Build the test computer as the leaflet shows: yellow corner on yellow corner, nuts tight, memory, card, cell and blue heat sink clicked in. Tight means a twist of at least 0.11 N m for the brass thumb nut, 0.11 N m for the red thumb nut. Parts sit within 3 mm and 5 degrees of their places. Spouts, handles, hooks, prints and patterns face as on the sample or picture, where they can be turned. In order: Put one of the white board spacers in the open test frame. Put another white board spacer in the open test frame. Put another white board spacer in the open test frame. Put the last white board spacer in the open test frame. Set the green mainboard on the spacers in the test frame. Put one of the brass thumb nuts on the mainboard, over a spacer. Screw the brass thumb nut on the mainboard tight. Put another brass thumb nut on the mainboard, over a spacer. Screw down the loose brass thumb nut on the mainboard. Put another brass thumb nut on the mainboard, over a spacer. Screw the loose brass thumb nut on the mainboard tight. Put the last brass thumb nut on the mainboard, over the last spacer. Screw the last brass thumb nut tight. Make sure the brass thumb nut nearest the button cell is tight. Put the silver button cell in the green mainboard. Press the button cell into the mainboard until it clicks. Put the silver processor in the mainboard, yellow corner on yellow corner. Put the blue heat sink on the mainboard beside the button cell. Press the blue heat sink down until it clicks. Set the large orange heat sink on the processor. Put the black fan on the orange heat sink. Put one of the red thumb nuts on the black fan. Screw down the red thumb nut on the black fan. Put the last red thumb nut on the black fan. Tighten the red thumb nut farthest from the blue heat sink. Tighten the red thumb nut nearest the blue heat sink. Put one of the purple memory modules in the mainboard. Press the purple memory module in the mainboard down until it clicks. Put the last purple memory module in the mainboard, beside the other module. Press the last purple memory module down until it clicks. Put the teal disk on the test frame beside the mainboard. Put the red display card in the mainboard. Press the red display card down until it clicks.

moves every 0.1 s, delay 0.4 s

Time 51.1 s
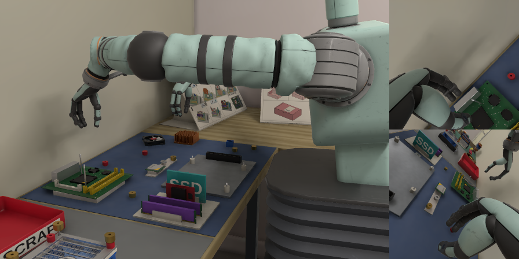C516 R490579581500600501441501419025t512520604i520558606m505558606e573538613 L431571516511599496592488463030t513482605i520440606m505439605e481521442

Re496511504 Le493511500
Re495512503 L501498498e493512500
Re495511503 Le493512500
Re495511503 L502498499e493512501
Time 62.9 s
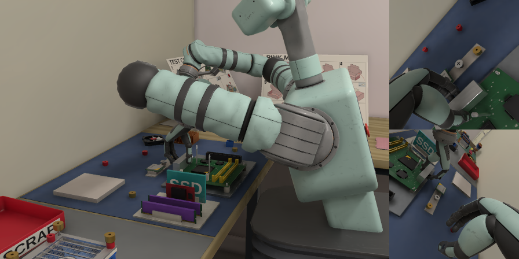C516 R490579581500600500441501420025t512520604i520558606m505558606e570551618 L491601526523597493591476465021t513479605i520446606m506445605e475535453

hold
hold
hold
hold
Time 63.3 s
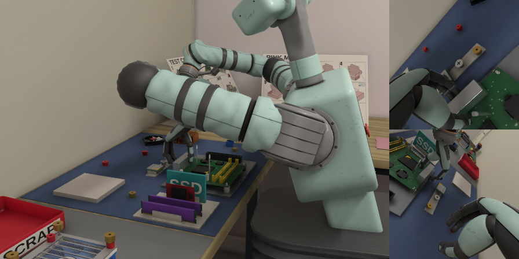C516 R490579581500600500441501420025t512520604i520558606m505558606e570551618 L491601526523597493591476465034t512484604i520437606m506438605e475535453

hold
L501497499
L501492499
L500484499
L495478492501502501500
L487476481502506502500
L477481469504511504500e488508452
L469493459505516506500
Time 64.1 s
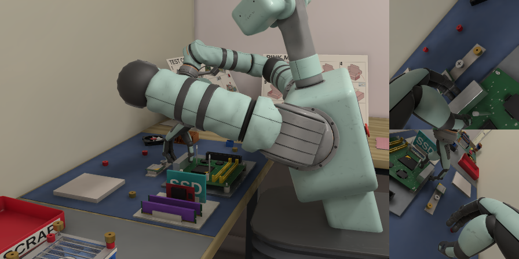C516 R489579581500600500441501420025t512520604i520558606m505558606e570551618 L491599526523597493591476465034t512484605i520437606m506438605e475532453

L465502454506520508500
L465506453506522508500
L467508456504520508500
L470511460503516507500
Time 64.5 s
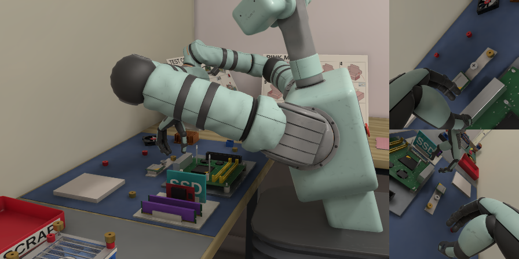C516 R490579581500600500441500420025t512520604i520558606m505558606e570550617 L483591516518598495586482453034t512484605i520437606m506438605e471535433

L478514469502512505500
L488516482501508503500
L495512492500504502500
L498505497
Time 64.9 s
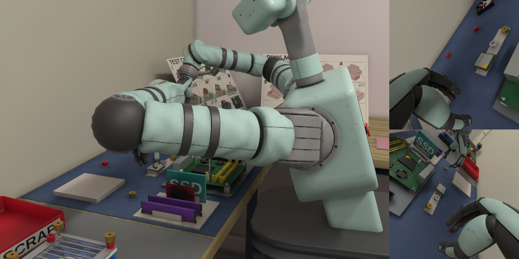C516 R489579581500600500441500420025t512520604i520558606m505558606e571550618 L465595495504600500567498426034t512484605i520437606m506438605e474547403

hold
hold
hold
hold
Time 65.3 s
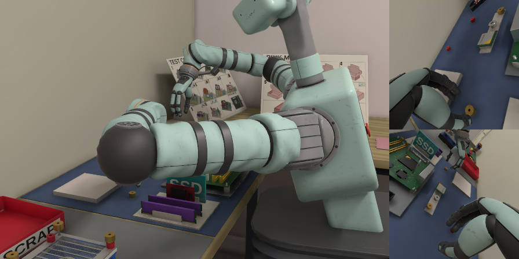C516 R489579581500600500441501420025t512520604i520558606m505558606e571550618 L462601489500600501561500421034t512484605i520437606m506438605e477551396

L502499500
hold
L501498500
L501498500
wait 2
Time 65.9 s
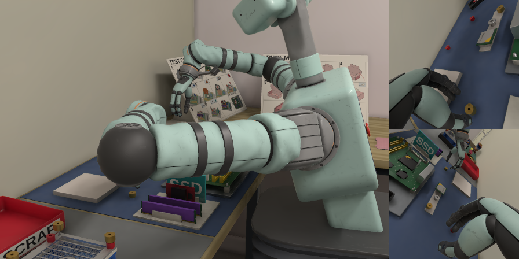C516 R489579581500600500441501420025t512520604i520558606m505558606e570550617 L462601490500600500562500421034t512484605i520437606m506438605e477551396

L501506499t500497500i500502500
L501513499t501491498i499505499m500503499
L500513499t500497500i500502500m500501500
L500511499t501491498i500505499m500504499
L501508499t500502501i500499500m500501501
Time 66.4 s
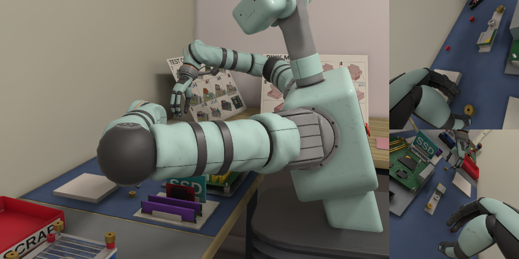C516 R490579581500600500441501420025t512520604i520558606m505558606e570550617 L462603490500600500561500421033t513483605i520438606m506438605e477552397

L501506500
Li500498500
hold
hold
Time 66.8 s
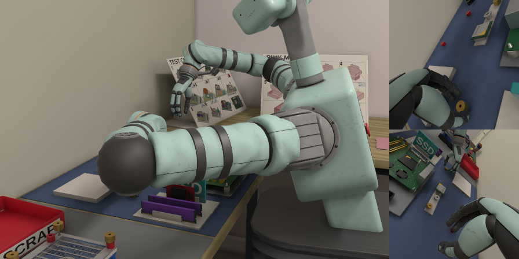C516 R489579581500600500441501420025t512520604i520558606m505558606e570550617 L462608490500600500562500421024t513478604i520441605m506441605e476555397

Lt500494500i500504500m500505500
hold
Lm500505500
L501499499t500495500i500504500m500506500
Lt500495500i500504500m500505500
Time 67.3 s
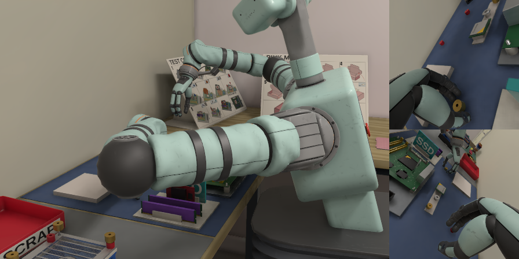C516 R490579581500600500441501420025t512520604i520558606m505558606e570550617 L462609490500600500562500421026t513480605i520441605m506441605e476556397

Li500504500m500506500
Lt499500499i500504500m500501499
Lt499501499i500504500
Li500504500
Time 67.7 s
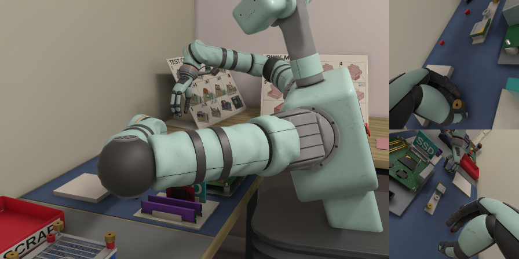C516 R489579581500600500441501420025t512520604i520558606m505558606e570550617 L462609490500600500562500421014t513473605i520446605m506448606e476556397

Li500504500
L501498499i500504500
Li500505500
Lt501497500i500501500
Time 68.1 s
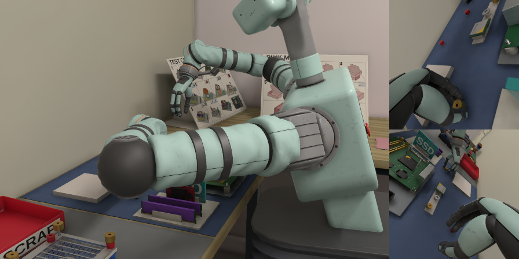C516 R489579581500600500441501420025t512520604i520558606m505558606e570550617 L462609490500600500562500421013t513475604i520451605m506448605e476556397

Lt501495499m499502499
Lt501494499i499501499
hold
Lm500502500
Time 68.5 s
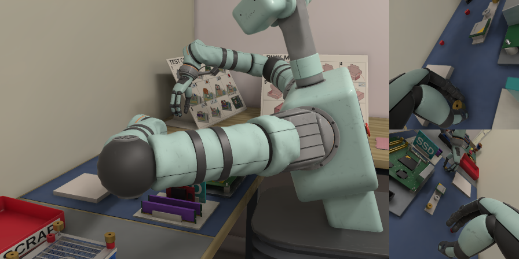C516 R490579581500600500441501420025t512520604i520558606m505558606e570550617 L462609490500600500562500421012t512475605i520453606m506448605e476556397

hold
Li500503499
L501494500500499500500
L501487500
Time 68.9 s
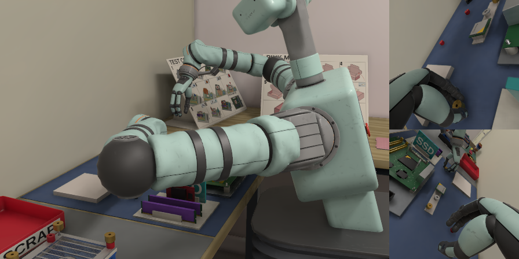C516 R489579581500600500441501420025t512520604i520558606m505558606e570550617 L462609490500600500562500421011t513474604i520452606m505448605e476556397

L507480504500495500500
L517476512500489500500
L526477521500483500500
L533481528499477499500
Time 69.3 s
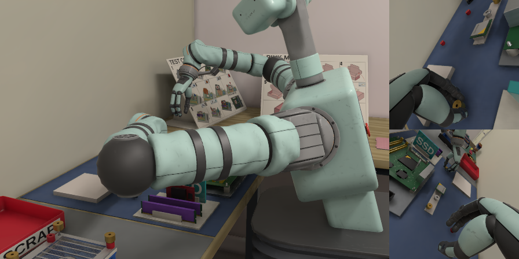C516 R489579581500600500441501420025t512520604i520558606m505558606e570550617 L462606490500600500562500422011t513474604i520452605m505448605e476554397

L536487530499476499500
L534494528500479500500
L526501521500484501500
L516508511500490501500
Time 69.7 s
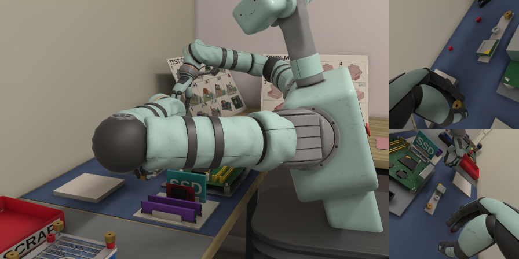C516 R490579581500600501441501420025t512520604i520558606m505558606e570550617 L472597499501600500580499440011t513474604i520452605m505448605e471547412

L508508504501495500500
hold
hold
L501499499
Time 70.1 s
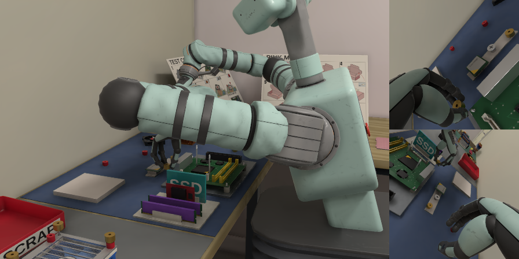C516 R490579581500600500441501420025t512520604i520558606m505558606e570550617 L483598509500600499592500461011t513474604i520452605m505448605e470539435

L501499499
L500500498501500501500
L500501497503500503500
L501501497503500504500
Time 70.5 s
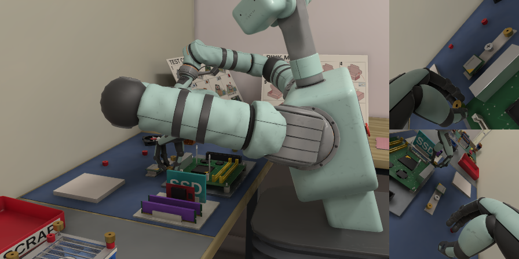C516 R490579581500600500441501420025t512520604i520558606m505558606e570550617 L484599509501600500593500462011t513474604i520452605m505448605e470540436

L501501498
L501502499
L501503499
L501502499
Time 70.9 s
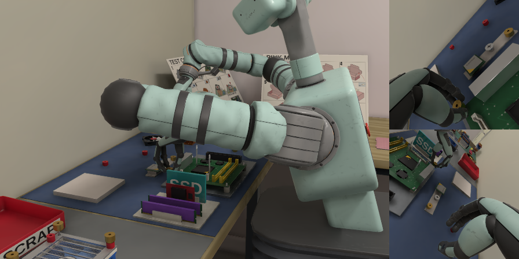C516 R490579581500600500441501420025t512520604i520558606m505558606e570550617 L484600508497600503593504462011t513474604i520452605m505448605e470541435

hold
hold
Lt500497499i499502499
L501499499t500499500i500501500m500501500
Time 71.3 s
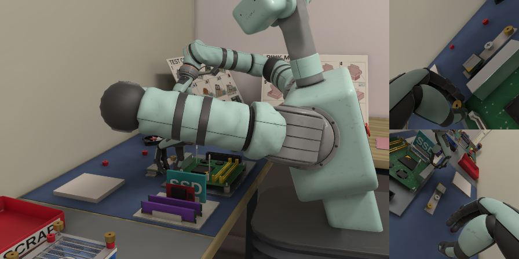C516 R490579581500600500441501420025t512520604i520558606m505558606e570550617 L484602508496600503593504463011t513474604i520453605m505448605e470542436

Lt500501500i500499500m500499500
Lt500501500i500498500m500498500
Lt500502500i500498500m500498500
Lt500503500i500497500m500497500
Lt500506500i500493500m500494500
Lt500511500i500486500m500489500
Lt500513500i500483500m500487500
Lt501509500
hold
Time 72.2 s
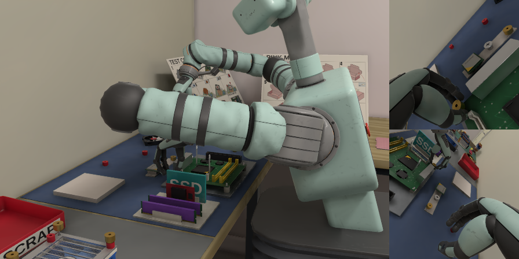C516 R490579581500600500441501420025t512520604i520558606m505558606e570550617 L484602508496600503593504463021t512479605i520447605m505443605e470542436

hold
Lt500501500
hold
hold
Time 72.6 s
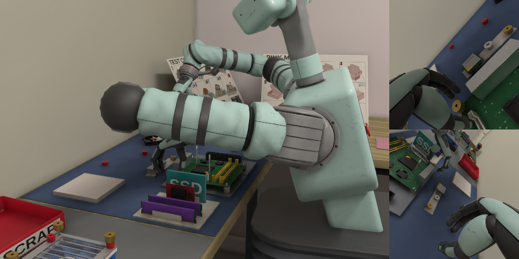C516 R490579581500600500441501420025t512520604i520558606m505558606e570550617 L484602508496600503593504463044t513489605i520432605m505432606e470542436

hold
L501497499500499499500
L501492499500497497500
L500488499500494493500
L501489498498487486500
L502493497495482480500
L501500499494481479500
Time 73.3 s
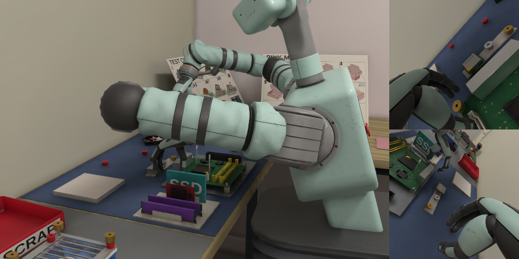C516 R489579581500600500441501420025t512520604i520558606m505558606e570550617 L484601508499600503593502465045t513490605i520432605m505432605e470541436

L501505497494484481500
L508504488497491489500
L513500481499497497500
L511498495
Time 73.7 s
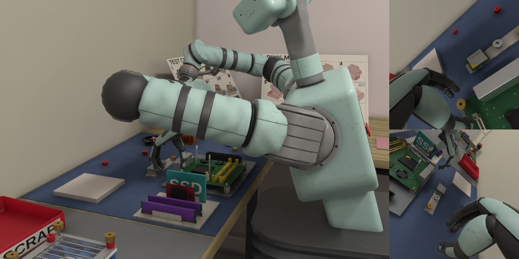C516 R490579581500600500441501420025t512520604i520558606m505558606e570550617 L485599508525597500596475489045t513490605i520432605m505432605e471536436

L507499514500500500500i499504500
L504499525i500506500
L502499525i501510500
L493499507i500507500m502506500
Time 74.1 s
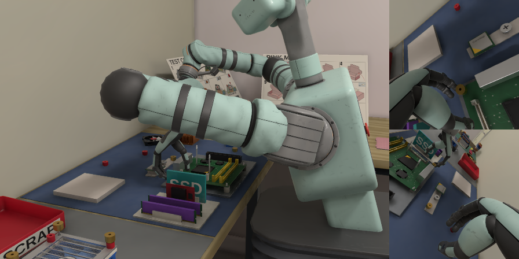C516 R489579581500600501441501420025t512520604i520558606m505558606e571550617 L489600505535594499594465498049t513490605i519425605m505432605e471535435

L485500485i500501500m502508499
L496499473i500499500
L513499475i500498500m500501500
L514498495m500499500e500501503
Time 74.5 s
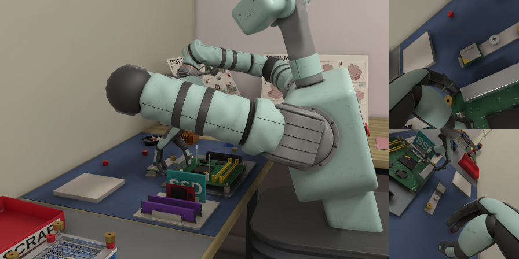C516 R490580582500600500441500420025t512520604i520558606m505558606e571550617 L487600512535594499594465498046t513490605i520433605m505430606e472535441

L508498516
L504499527m500499500
L502499526i502509500
L493498507
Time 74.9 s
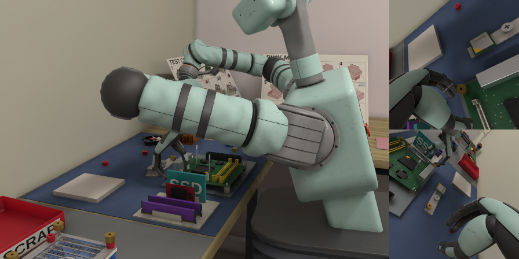C516 R489579581500600501441501420025t512520604i520558606m505558606e571550618 L489600504535594500594465498047t513490605i519428605m506433605e471535435

L485498484i500501500m501507500
L496499473m500502500
L513500476
L514499496
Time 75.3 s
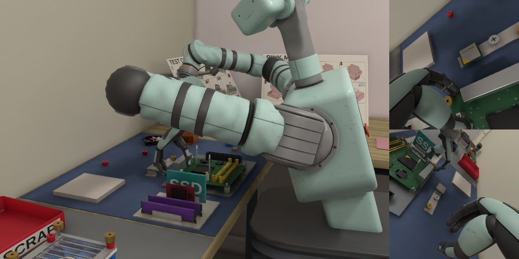C516 R490580582500600500441500420025t512520604i520558606m505558606e571550617 L487600512535594499594465498046t513490605i520433605m505430605e472536441

L508498516e500505518
L504498526e501506525
L502499526i502509501e502505524
L493499508m502505500e498508501
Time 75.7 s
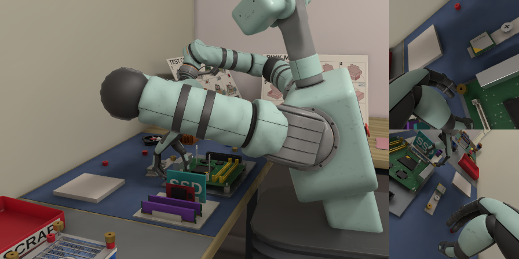C516 R489579581500600501441501420025t512520604i520558606m505558606e570551618 L488600504535594500594465498047t513490605i519428605m506432605e471534435

L485499485i500501500m501507500
L496498473
L513498476m500501500
L514498496m500499500
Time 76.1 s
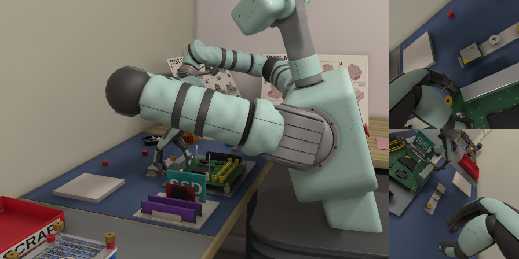C516 R490580582500600500441500420025t512520604i520558606m505558606e571550617 L486600511535594499594465498045t513490605i520433606m505431605e471536441

L508499516
L504499526
L502499525i502509500
L493499507m502506499
